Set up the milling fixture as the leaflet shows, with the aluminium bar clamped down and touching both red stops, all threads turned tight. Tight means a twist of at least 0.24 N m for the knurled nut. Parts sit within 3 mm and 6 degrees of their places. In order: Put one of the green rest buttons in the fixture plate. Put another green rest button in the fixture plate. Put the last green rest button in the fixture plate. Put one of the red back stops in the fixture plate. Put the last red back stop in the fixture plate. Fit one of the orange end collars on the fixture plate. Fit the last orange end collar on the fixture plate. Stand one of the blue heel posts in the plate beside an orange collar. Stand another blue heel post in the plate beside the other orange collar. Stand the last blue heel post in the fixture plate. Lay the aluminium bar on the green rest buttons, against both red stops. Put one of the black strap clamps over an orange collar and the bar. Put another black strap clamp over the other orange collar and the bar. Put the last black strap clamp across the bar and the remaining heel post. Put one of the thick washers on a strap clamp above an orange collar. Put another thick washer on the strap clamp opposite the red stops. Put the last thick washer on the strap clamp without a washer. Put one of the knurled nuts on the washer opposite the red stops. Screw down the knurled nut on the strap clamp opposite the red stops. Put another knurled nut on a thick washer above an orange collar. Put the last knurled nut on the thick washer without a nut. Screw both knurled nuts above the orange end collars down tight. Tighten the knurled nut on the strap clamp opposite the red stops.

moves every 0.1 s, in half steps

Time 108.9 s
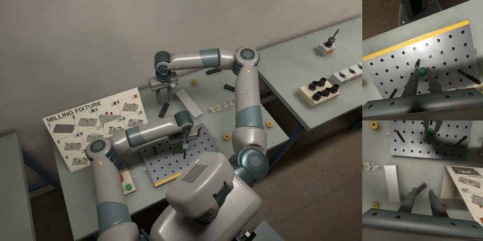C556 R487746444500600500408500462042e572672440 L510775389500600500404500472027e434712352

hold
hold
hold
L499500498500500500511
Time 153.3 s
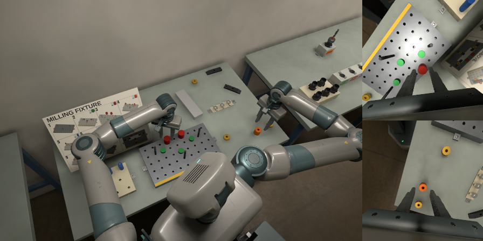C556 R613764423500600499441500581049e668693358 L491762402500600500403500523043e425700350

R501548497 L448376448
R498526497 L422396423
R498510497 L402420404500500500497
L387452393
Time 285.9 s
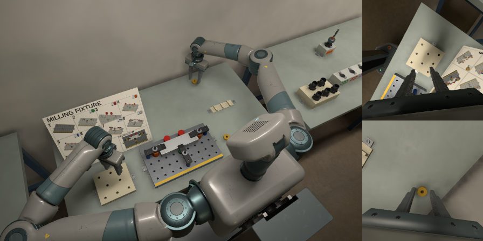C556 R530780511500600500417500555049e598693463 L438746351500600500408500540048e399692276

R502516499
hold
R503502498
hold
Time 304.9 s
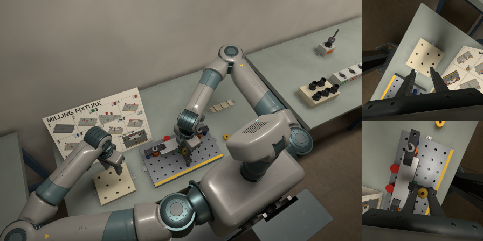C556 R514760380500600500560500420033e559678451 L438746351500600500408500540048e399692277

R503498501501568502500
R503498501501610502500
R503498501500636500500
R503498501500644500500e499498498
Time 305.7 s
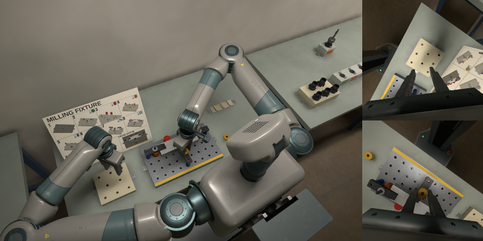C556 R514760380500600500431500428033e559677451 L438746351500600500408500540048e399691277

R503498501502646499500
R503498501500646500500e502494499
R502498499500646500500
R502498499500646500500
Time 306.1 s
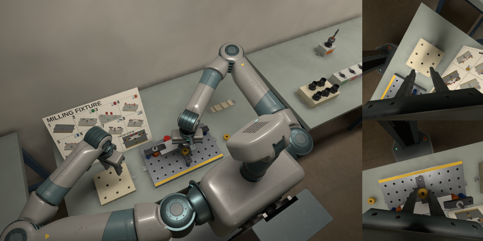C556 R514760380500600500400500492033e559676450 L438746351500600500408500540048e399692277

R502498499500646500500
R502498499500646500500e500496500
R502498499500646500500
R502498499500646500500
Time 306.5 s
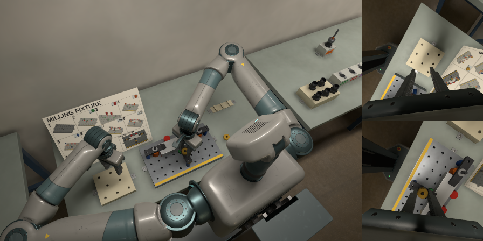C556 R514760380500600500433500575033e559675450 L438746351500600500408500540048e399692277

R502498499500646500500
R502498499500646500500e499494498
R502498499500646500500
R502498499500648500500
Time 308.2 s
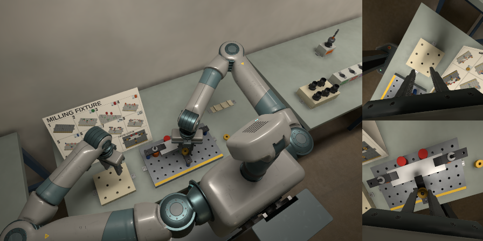C556 R514760380500600500600500500040e559674450 L438746351500600500408500540048e399691277

hold
R502498499500500500500
R502498499500492500500
R502498499500454500500
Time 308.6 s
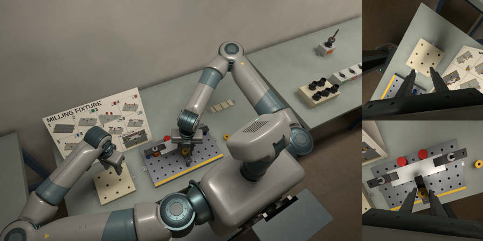C556 R514760380500600500600500500040e558674450 L438746351500600500408500540048e399691277

R503500498500410500500
R503500498498376501500e503504501
R503500498498360501500
R503498501498356501500
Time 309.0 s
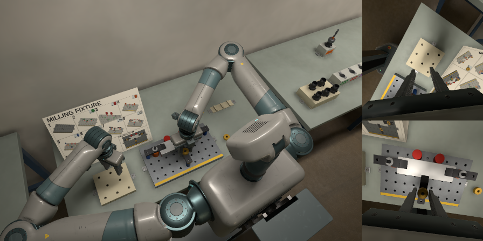C556 R514760380500600500583500555040e558674450 L438746351500600500408500540048e399692277

R503498501500354500500
R503498501500354500500e501500502
R502498499500354500500
R502498499500354500500
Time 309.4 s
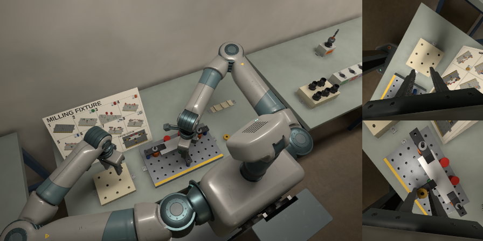C556 R514760380500600500516500599040e558674450 L438746351500600500408500540048e399692277

R503498498500354500500
R504500499500354500500e502506503
R504500499498354501500
R503498501498354501500
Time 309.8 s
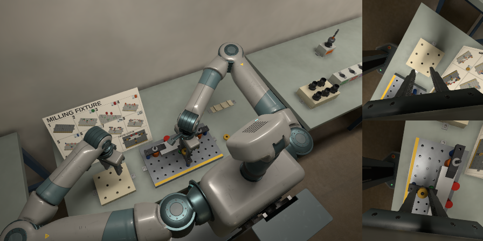C556 R514760380500600500439500579040e558675450 L438746351500600500408500540048e399691277

R502498499500354500500e501504502
R502498499500354500500
R502498499500354500500
R502498499500354500500e501502502
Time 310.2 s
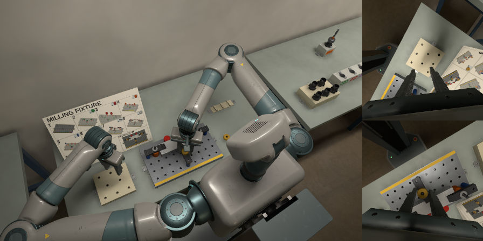C556 R514760380500600500400500509040e558676450 L438746351500600500408500540048e399692277

R503498501500354500500
R503498501500354500500
R504500499500354500500e500504500
R503500498500354500500
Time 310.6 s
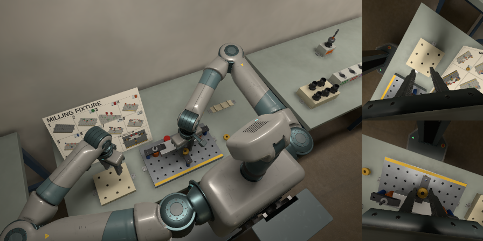C556 R514760380500600500426500433040e559677450 L438746351500600500408500540048e399691277

R503500498500354500500
R502498499500354500500e500502500
R503498501500354500500
R503498501500354500500
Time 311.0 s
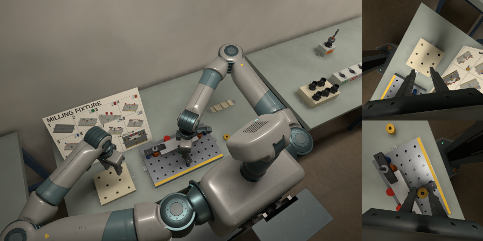C556 R514760380500600500488500401040e558677450 L438746351500600500408500540048e399692277

R503498501500362500500e500504500
R503498498500400500500
R502498499500444500500
hold
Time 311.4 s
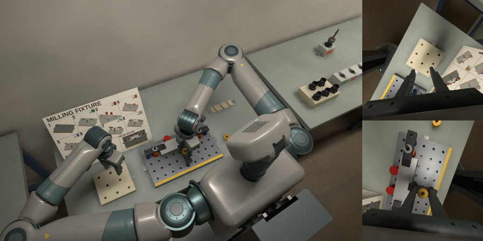C556 R514760380500600500558500418040e558677450 L438746351500600500408500540048e399691277

R502500499500494500460
hold
hold
hold
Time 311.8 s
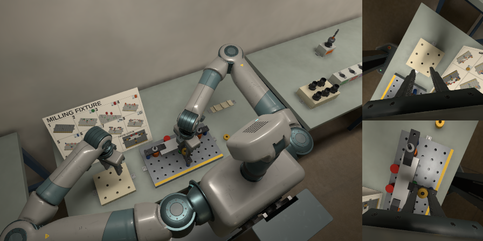C556 R514760380501600500560500420033e558677450 L438746351500600500408500540048e399691277

R503498501501508502500
R503498501501546502500
R503498501501590502500e504494502
R503500501501624502500
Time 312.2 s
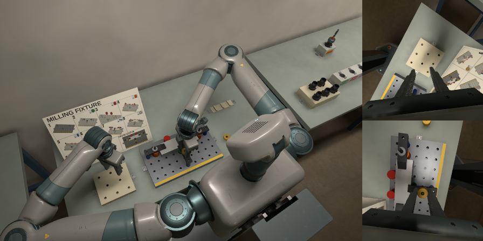C556 R514760380500600500534500406033e559677450 L438746351500600500408500540048e399692277

R503500501501640502500
R503500501500644500500
R503500501500646500500e498498497
R503500501500646500500
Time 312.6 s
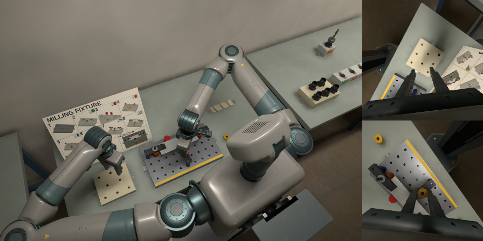C556 R514760380500600500456500410033e559677451 L438746351500600500408500540048e399692277

R503500501500646500500
R503500501500646500500e498498497
R503500501500646500500
R503500501500646500500
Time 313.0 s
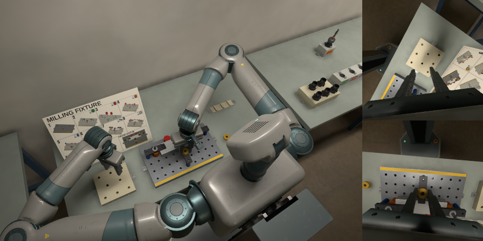C556 R514760380500600500404500471033e559676450 L438746351500600500408500540048e399691277

R503500501500646500500e498498497
R503500501500648500500
R502500499500648500500
R502500499500646500500e500494500
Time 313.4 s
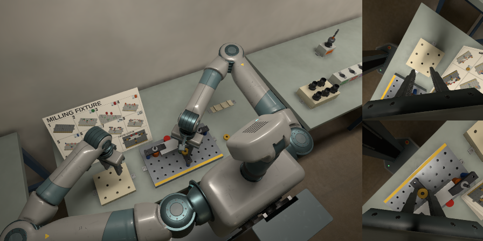C556 R514760380500600500414500551033e559676450 L438746351500600500408500540048e399692277

R502500499500646500500
R502500499500646500500
R502500499500646500500
R502500499500646500500e501496502
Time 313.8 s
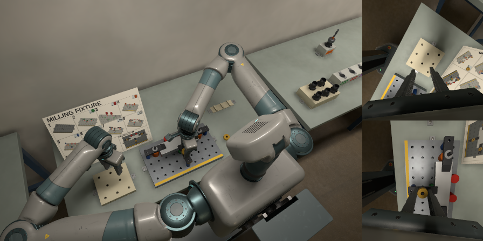C556 R514760380500600500479500598033e558675450 L438746351500600500408500540048e399692277

R503500501500646500500
R503500501500646500500
R503500501500646500500
R503500501500646500500
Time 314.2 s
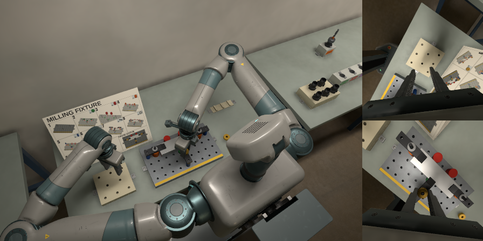C556 R514760380500600500557500582033e558675450 L438746351500600500408500540048e399692277

R503500501500646500500e499498498
R503500501500648500500
R503500501500640500500
R503500501500602500500
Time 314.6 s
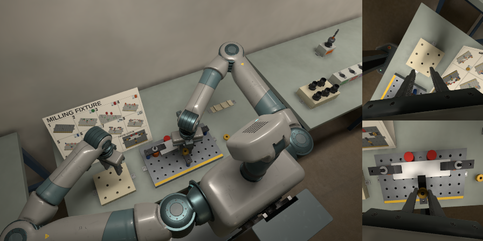C556 R514761380500600500599500515033e558675450 L438746351500600500408500540048e399692277

hold
hold
hold
hold
hold
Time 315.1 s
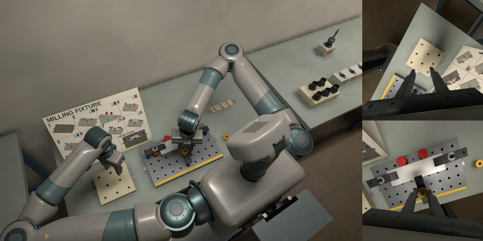C556 R514761380500600500600500500033e559675450 L438746351500600500408500540048e399692277

R503498501500500500510
R503498501500500500507
hold
hold
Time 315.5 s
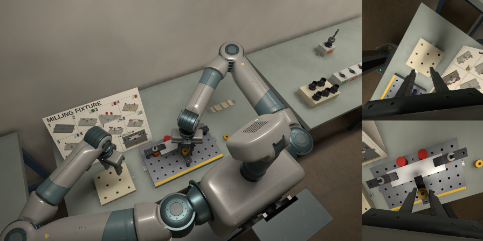C556 R514761380500600499600500499040e559675450 L438746351500600500408500540048e399692277

R502498499501474502500
R502500499501430502500e499496498
R502500499500388500500
R503500498500364500500
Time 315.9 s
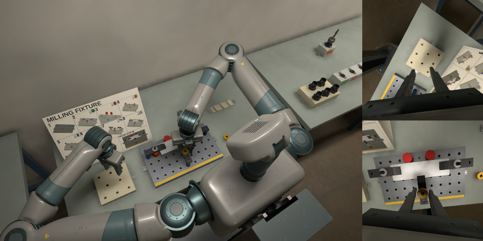C556 R514761380500600500596500529040e558674450 L438746351500600500408500540048e399692277

R503498498500356500500
R503498498500352500500e497504499
R503498501500352500500
R503498501500352500500
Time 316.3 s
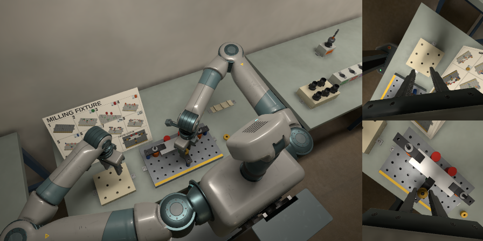C556 R514761380500600500544500590040e558675450 L438746351500600500408500540048e399691277

R503500501500352500500e500504500
R502498499498352501500
R502498499500352500500
R502498499498352501500e503502501
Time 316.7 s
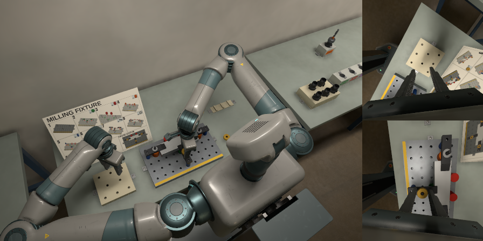C556 R514761380500600500463500593040e558676450 L438746351500600500408500540048e399691277

R503498501500352500500
R504498499500352500500
R504498499500352500500
R503500498500352500500e501504502
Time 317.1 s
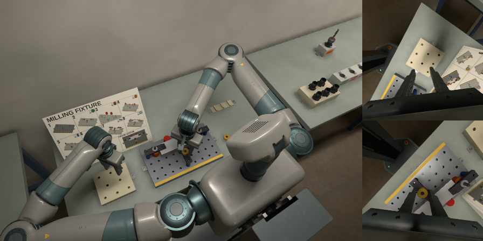C556 R514760380500600500406500535040e558676450 L438746351500600500408500540048e399691277

R502500499500352500500
R502500499500352500500
R502498499500352500500e501502502
R503498501500352500500
